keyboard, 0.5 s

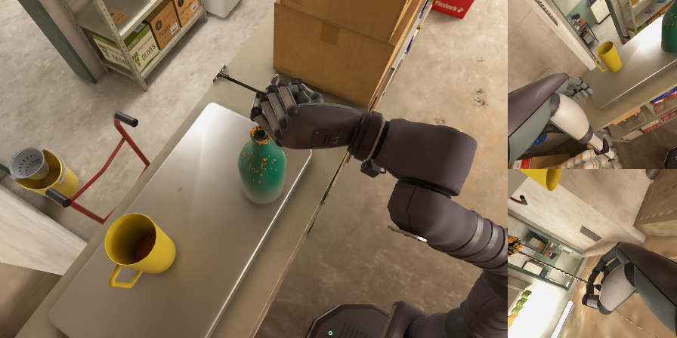R 8 396 321, -48 8 87, -87 -9 -48, 0, tips 18 32 122, 18 46 124, 7 38 65, -9 37 58, -23 36 52. L -20 536 -165, 0 100 0, 86 0 -51, 114, tips 15 24 137, 21 -109 141, 4 -109 140, -13 -110 136, -28 -111 118. Camera 2123, -4 91 42, 100 4 0

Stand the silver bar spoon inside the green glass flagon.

R> a13 f73 w9 k3 l4
